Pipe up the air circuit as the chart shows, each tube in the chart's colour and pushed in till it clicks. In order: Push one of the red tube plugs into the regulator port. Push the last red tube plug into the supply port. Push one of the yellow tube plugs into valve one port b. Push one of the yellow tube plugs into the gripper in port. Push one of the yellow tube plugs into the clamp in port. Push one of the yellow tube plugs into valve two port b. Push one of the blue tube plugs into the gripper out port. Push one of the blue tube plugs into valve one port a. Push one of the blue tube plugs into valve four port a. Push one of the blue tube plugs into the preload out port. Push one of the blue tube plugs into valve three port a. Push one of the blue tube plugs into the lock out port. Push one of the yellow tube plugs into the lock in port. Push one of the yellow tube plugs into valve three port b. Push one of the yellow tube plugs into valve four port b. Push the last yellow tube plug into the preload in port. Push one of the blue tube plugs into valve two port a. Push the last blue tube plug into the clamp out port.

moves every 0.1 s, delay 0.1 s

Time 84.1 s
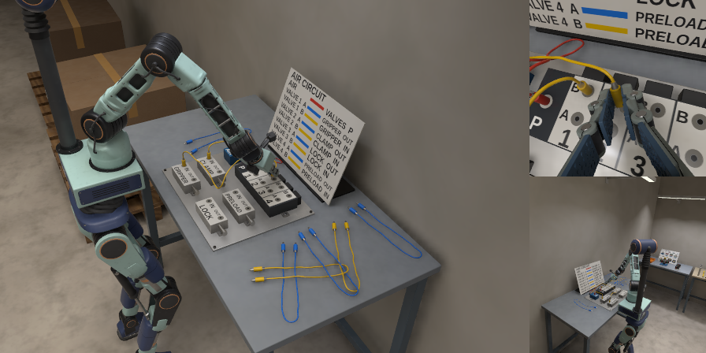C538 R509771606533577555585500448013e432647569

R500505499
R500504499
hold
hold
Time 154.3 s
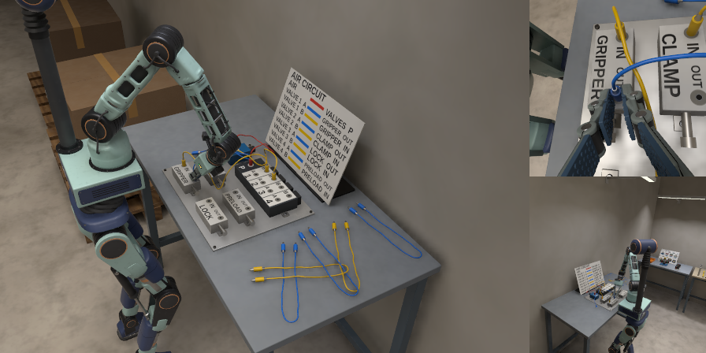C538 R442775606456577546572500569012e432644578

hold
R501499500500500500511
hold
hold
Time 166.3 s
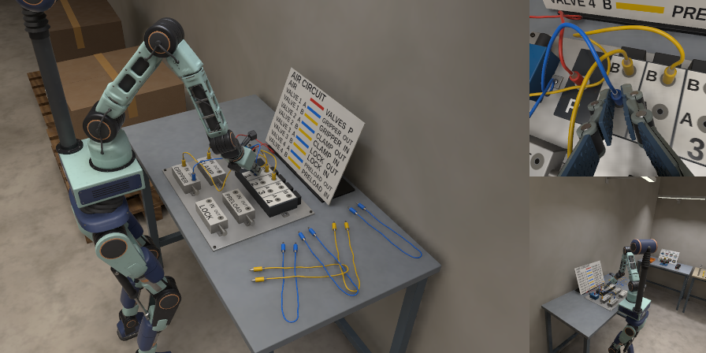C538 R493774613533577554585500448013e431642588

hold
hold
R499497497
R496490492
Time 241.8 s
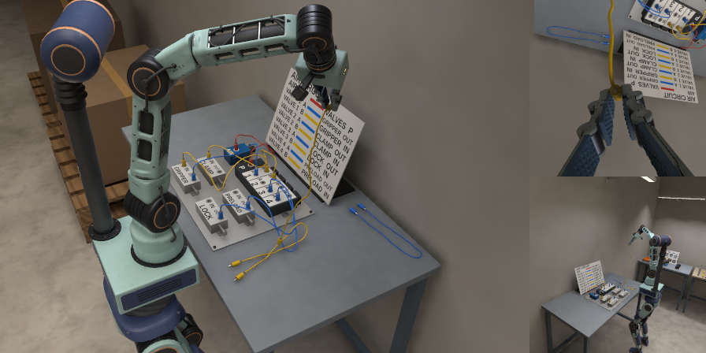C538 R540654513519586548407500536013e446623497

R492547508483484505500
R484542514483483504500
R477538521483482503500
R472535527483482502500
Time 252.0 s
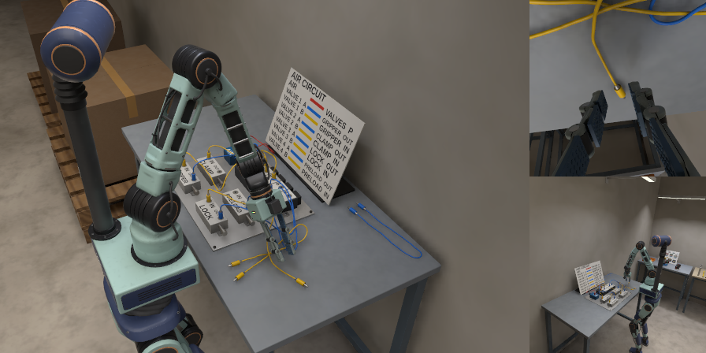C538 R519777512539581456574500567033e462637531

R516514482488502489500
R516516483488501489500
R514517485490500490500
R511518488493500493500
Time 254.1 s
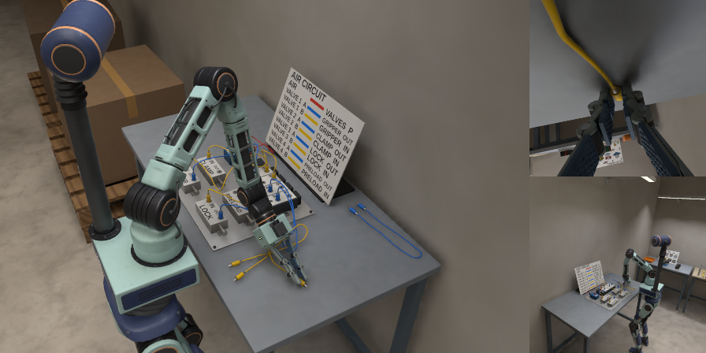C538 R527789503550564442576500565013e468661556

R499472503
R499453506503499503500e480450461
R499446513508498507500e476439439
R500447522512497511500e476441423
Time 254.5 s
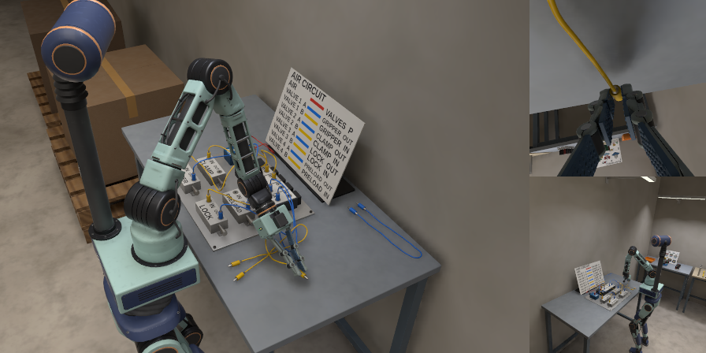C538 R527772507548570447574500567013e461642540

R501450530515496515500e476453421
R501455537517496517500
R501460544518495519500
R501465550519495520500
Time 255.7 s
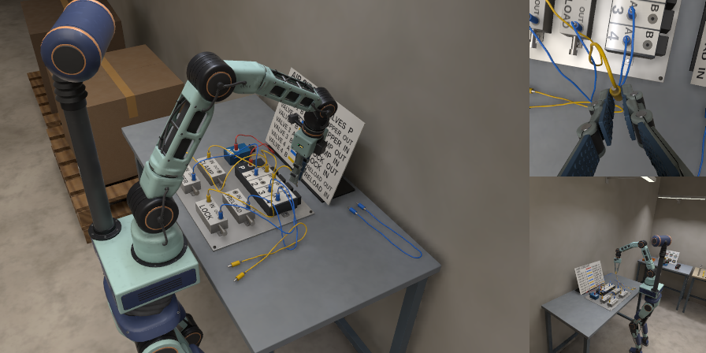C538 R526741567473595518557501582013e479639516

R495527557514496520500
R493535550512497517500
R491542539509498511500e530543519
R489542527505499506500e518532517
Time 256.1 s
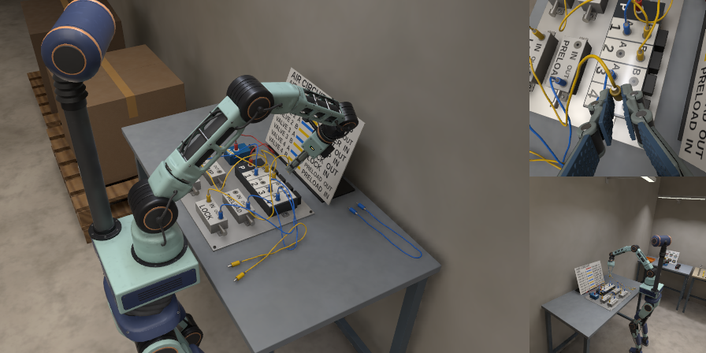C538 R524753589448580530552501586013e497659524

R487538518
R490527510501501500500
R494513504
hold
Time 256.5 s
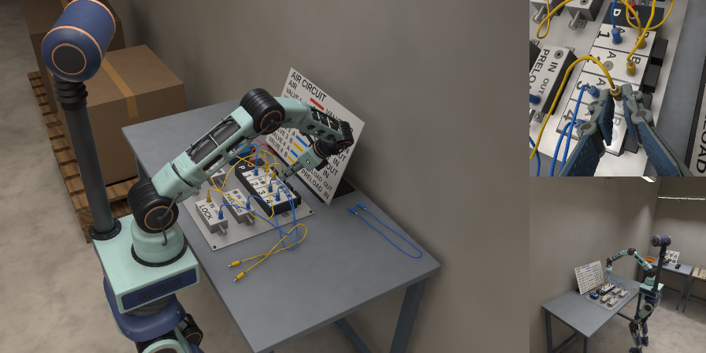C538 R520767596445577533551500586013e499665528

hold
R501506499499500501500
R501511499498500502500
R501511499
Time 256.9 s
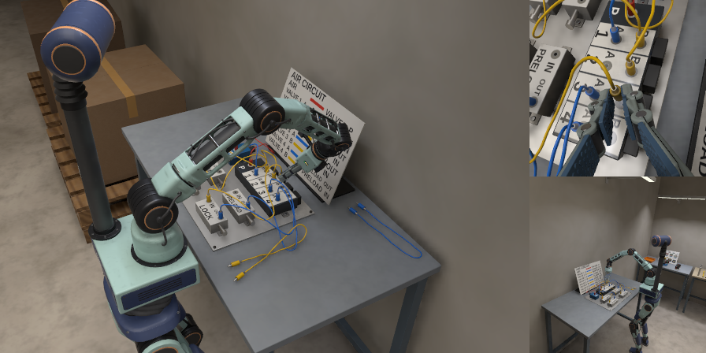C538 R520769596444577532552502586013e500667528

R500508500
R500507500
R500507500
R500507500
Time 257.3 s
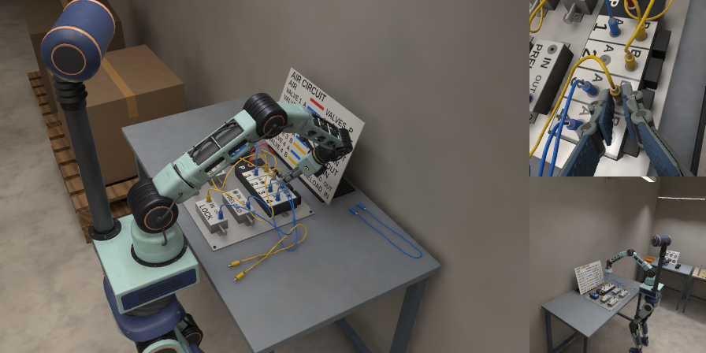C538 R520772596444577532552502586013e501669529

R501508500
R501509499
R501509499
R501510499
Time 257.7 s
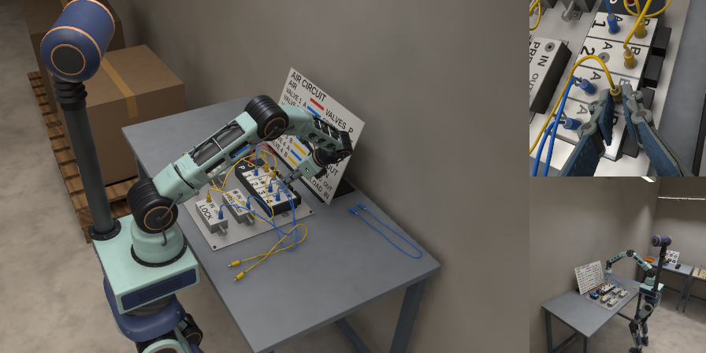C538 R520773596444576532551502586013e502671529

R501510499
R501510499
R501508499
R501509500
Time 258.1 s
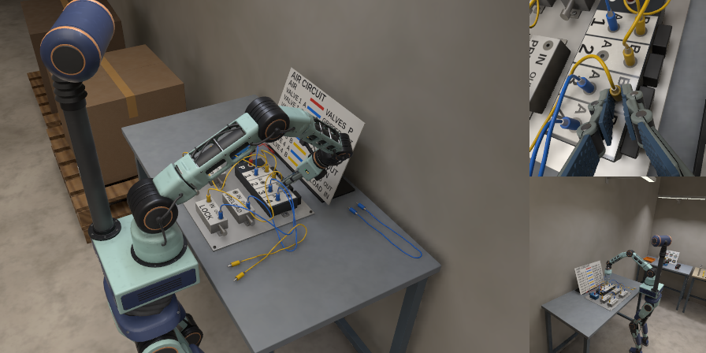C538 R520775596444576532551502586013e503672529

R500509500
hold
R499508501
R499505500
R500502500
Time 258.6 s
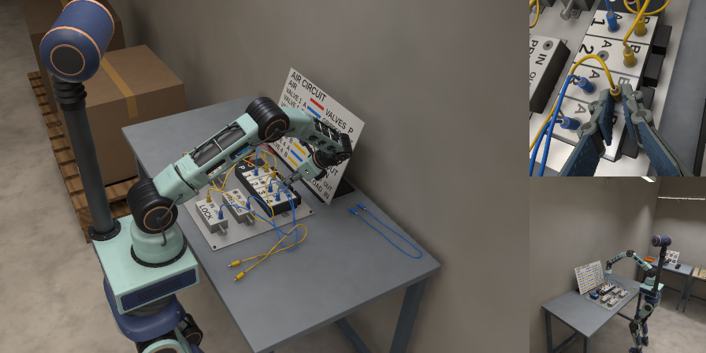C538 R520775596444576532551502586013e503671529

R500501500
R500500500
hold
R500500500499500500500
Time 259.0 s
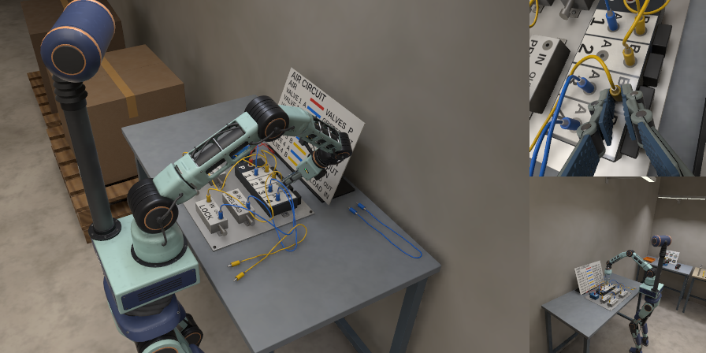C538 R520775596444577532552502586013e502671529

hold
hold
R500500500500500500510
hold
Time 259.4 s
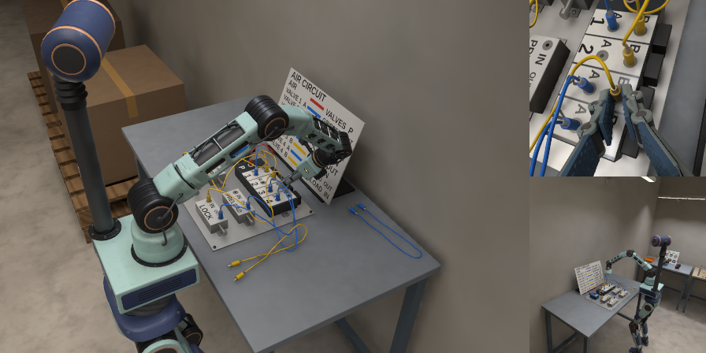C538 R520775596444577531552502586013e502671529

hold
hold
R505495497
R514488492501500499500
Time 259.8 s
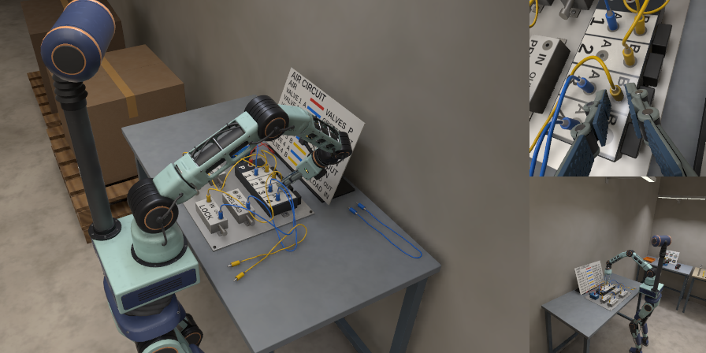C538 R520774596444577531552502586023e502670529

R520482488
R523480486501500499500
R521478487501501499500
R518473487500502499500
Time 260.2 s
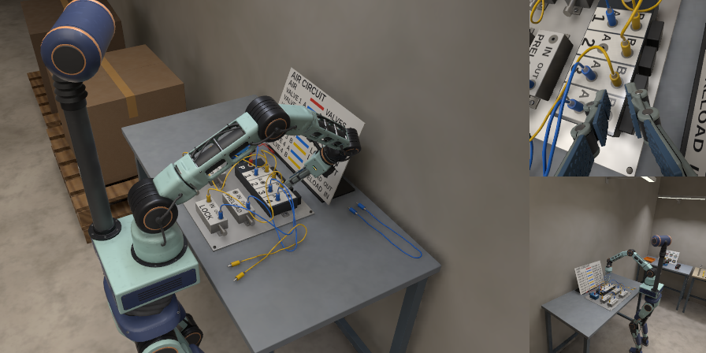C538 R529767591446577533552500586023e503669524

R511466483497507496500e485471490
R502462475493516491500e464445485
R492464468490523488503
R485471463487526487500
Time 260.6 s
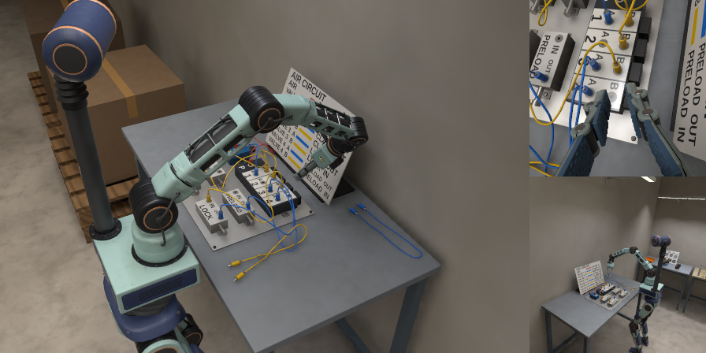C538 R531750580463586536569500572023e489648518

R482479461484527488505
R481486461482527490500
R480491462480528491507
R479495462479529493500
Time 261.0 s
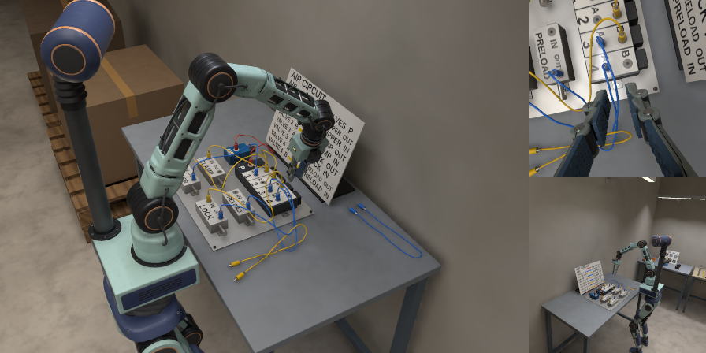C538 R524743565488596526591500542030e463630512

R479498462478530496500
R480502462478529498500
R479505462477529500500
R478508463477529502500
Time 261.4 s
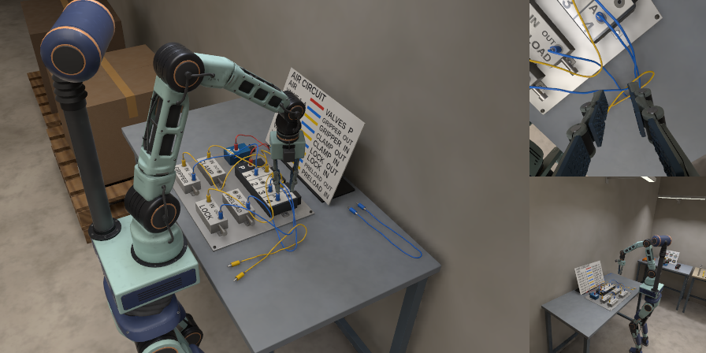C538 R515743548500600498600500499030e451626510

R478513463478529505500
R478518462479529507500
R478523464480527509500
R478530465482526510500
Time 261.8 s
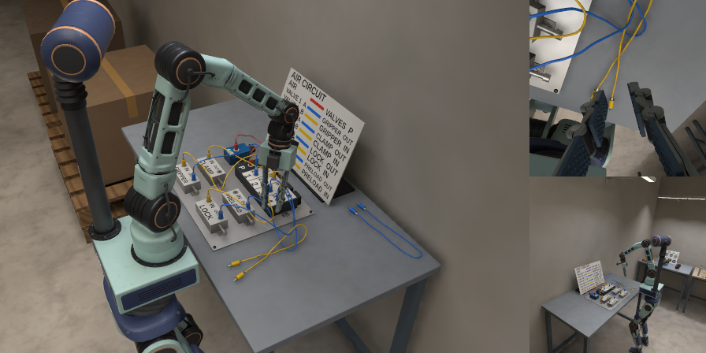C538 R505749532486595471590500457030e457630518

R481538470486523509500
R485543477491516507500e531525528
R490542485495509505500
R495537493
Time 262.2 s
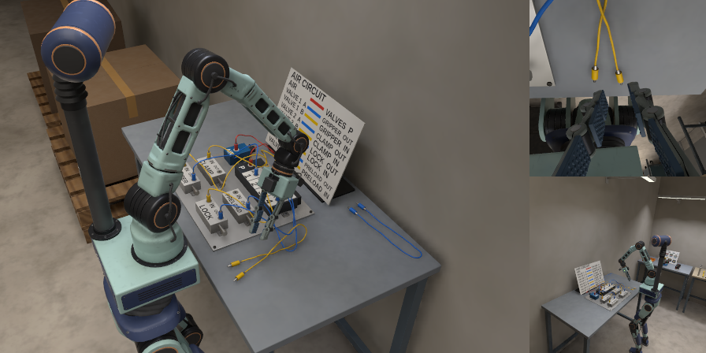C538 R497768520463585462573501431030e470640530

R498526497
R500511499500500499500
R500502500
hold
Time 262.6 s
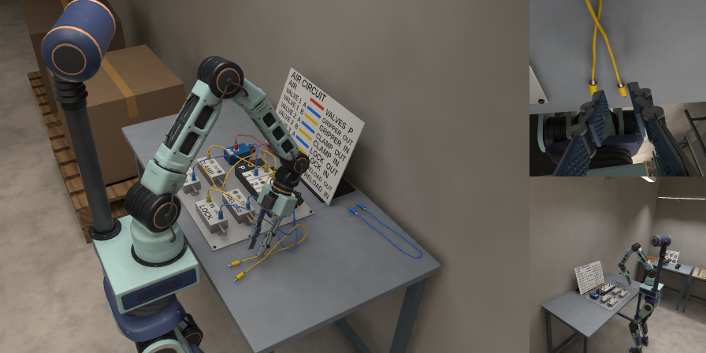C538 R497775519463585462572500431030e474644533

hold
hold
R494504493496499504500
R487509485492499508500
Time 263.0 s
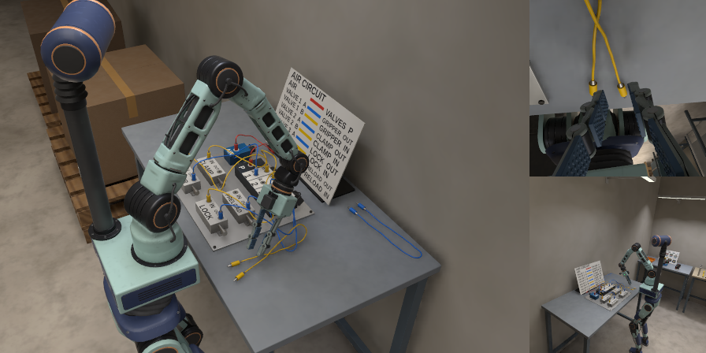C538 R497775519463584461572500431030e474645533

R485514483489499510500
R485516483488499511500
R487518486489499510500
R489519488492499508500
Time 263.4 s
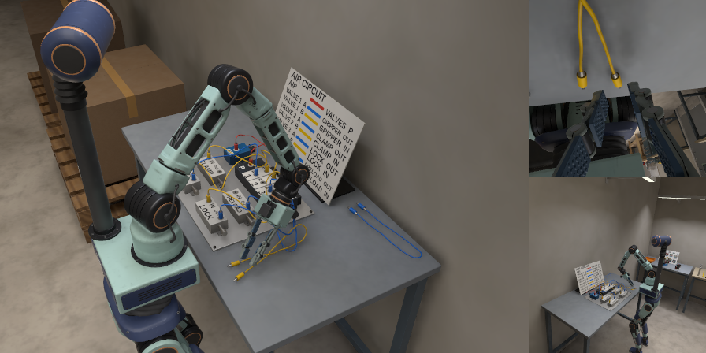C538 R490781512452570448574500432030e482657542

R492518491495499504500
R495514494
R497511498
R499509499
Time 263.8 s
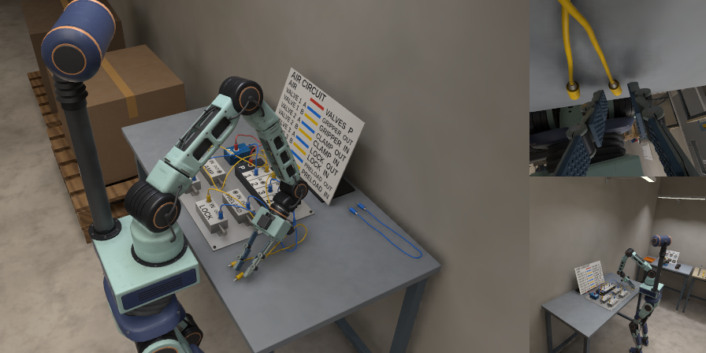C538 R487789508449564443574500433030e486664545

hold
hold
R501503500501500500490
R501503500501500500490
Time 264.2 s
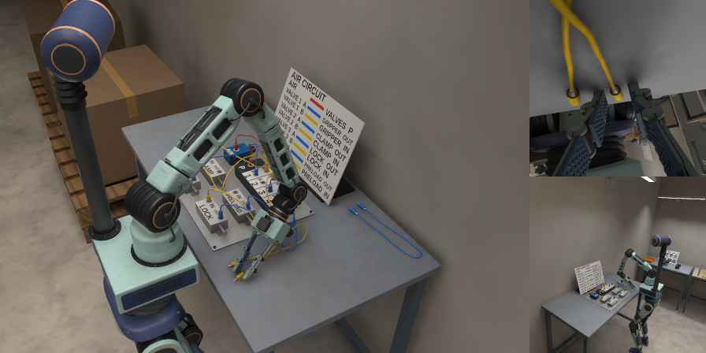C538 R487789508448564443574500433030e486665545

R500503500501500499490
R499503502501500500477
R499503502501500500500
hold
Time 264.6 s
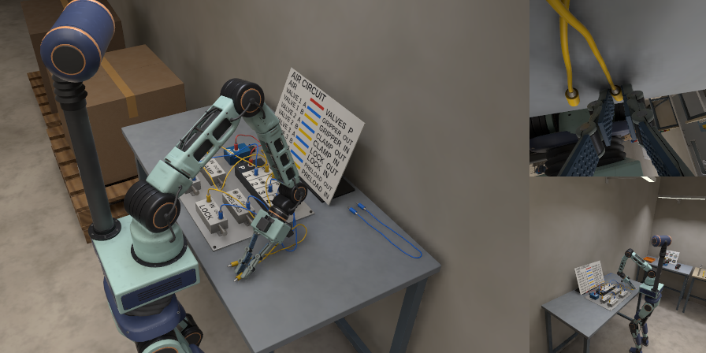C538 R487789508448564443574500433013e486665545

hold
hold
R502500500
R509486497
R519469493501499499500
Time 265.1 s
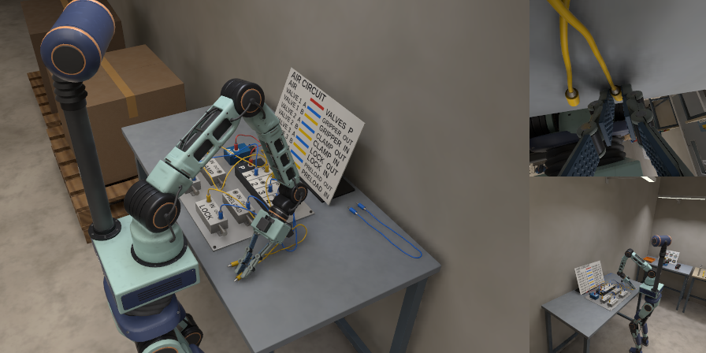C538 R488789508449564443574500433013e486663544

R531461491504493496500
R540462492508486494500
R544465498512480492500
R544469504515477491500
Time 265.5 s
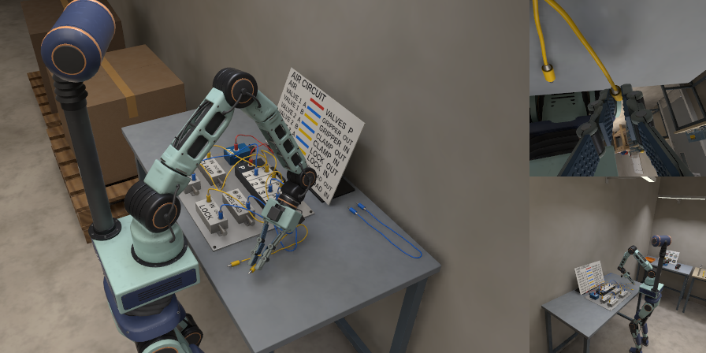C538 R504771505464575444585501447013e478648534

R542472512517475491500
R540475519518474493500
R537478525520473495500
R533481529521473497500
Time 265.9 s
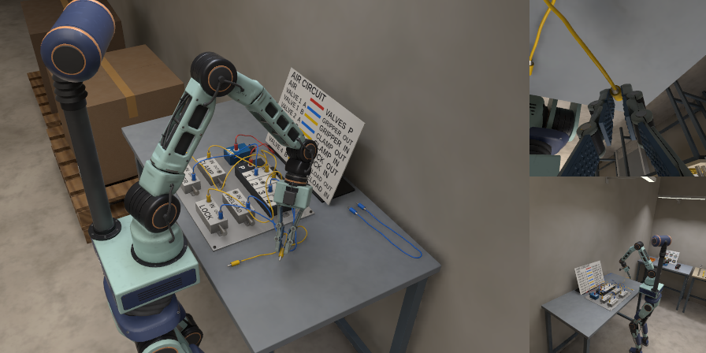C538 R522760513492591459599501484013e467635521

R528483532521473499500
R526485537522473500500
R522488540522473503500
R519490542522472506500
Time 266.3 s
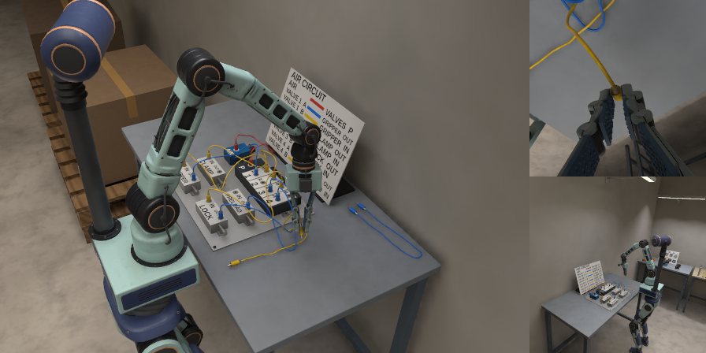C538 R533753528502599488597501525013e465631511

R515493543521473508500
R512495545521473510500
R508497547519473512500e536520499
R504500548518474513500e541527504
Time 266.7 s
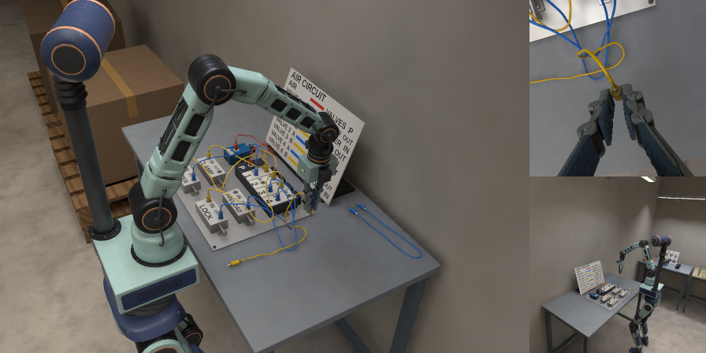C538 R538750544490599512582501558013e477636508

R500503550516474515500
R497506550514474516500
R493512550512475517500
R487517549510477516500
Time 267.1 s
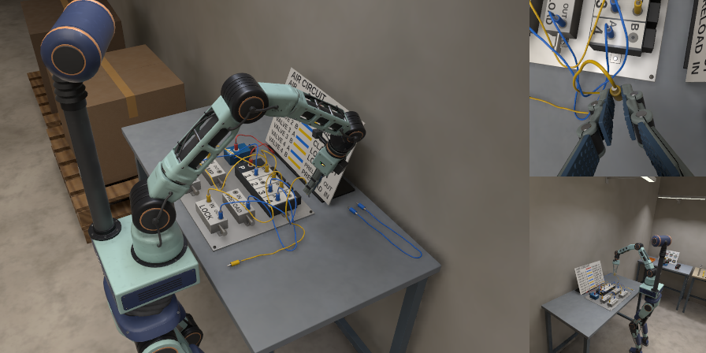C538 R537752568458588523549501587013e497654513

R482522544507481514500
R479526536505485512500
R480527525503491507500
R483525515
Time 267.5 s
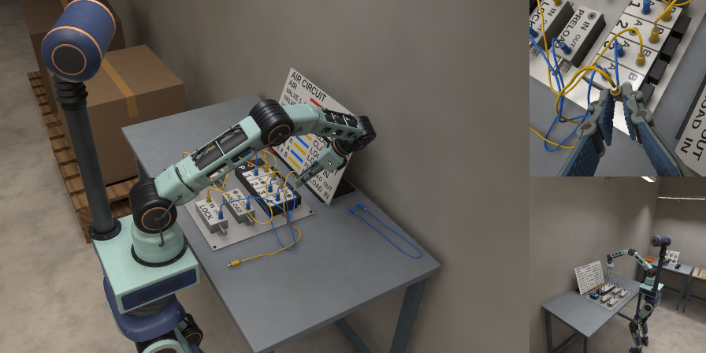C538 R529763584438577517527501596013e507675524

R490514506
hold
R500500500
hold
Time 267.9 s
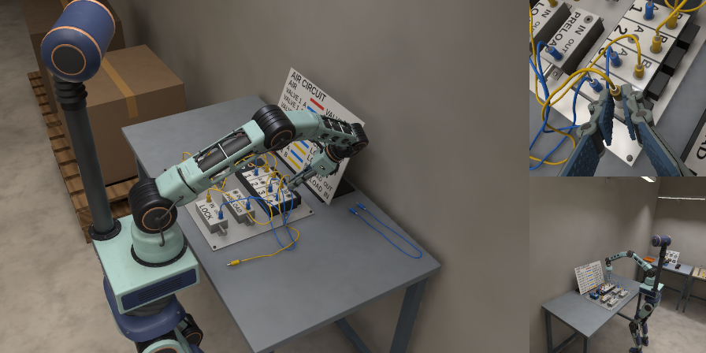C538 R527767585439577517527500596013e506675524

hold
hold
hold
hold
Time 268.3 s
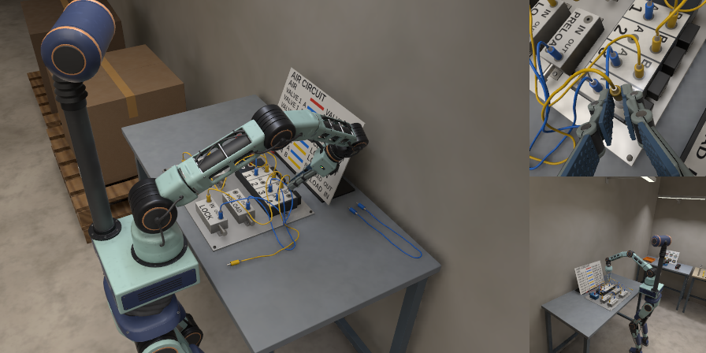C538 R527767585439577517527500596013e506675525

hold
hold
hold
R500505500496500501500
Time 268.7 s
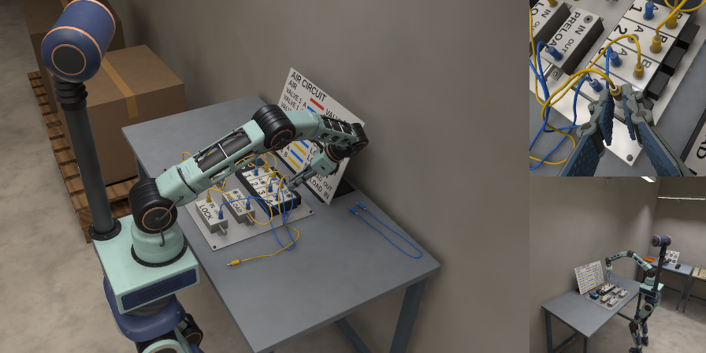C538 R527767585439577517528501596013e506675525

R501510500493500502500
R501511500495500502500
R501508500498500501500
R500506499
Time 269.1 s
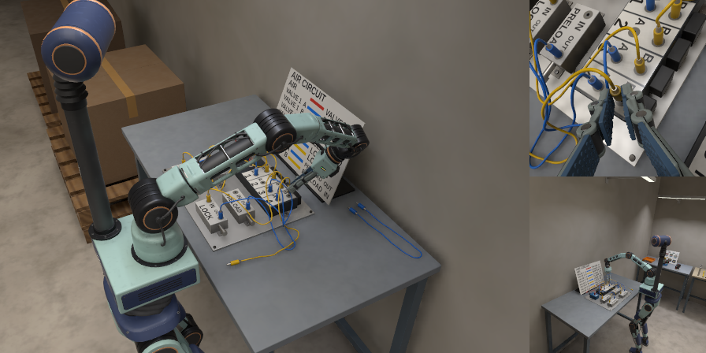C538 R527771585437577512527507596013e507680528

R500506500
R500505500
R500504499
hold
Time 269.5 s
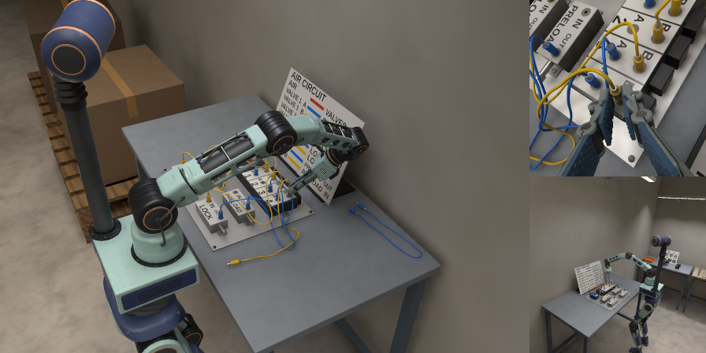C538 R527772585437577513527507596013e508681528

hold
R500504500
R501506500
R501508500
R501508500
